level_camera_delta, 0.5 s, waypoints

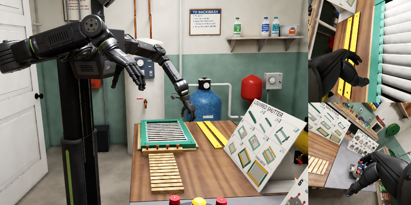R -84 126 818, 0 100 0, 95 0 -33, 81, tips 13 -10 103, 18 89 104, 3 90 105, -11 90 102, -24 88 86. L 194 452 1593, -16 93 33, -74 -34 59, 49, tips 13 -9 104, 20 -70 105, 5 -70 105, -8 -34 56, -18 -33 50. Base. Camera 539, 0 21 98, 100 2 0

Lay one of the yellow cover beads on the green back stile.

R500500500 L610503467478436475500t500500500i500500500r500500500l500500500 B500500500
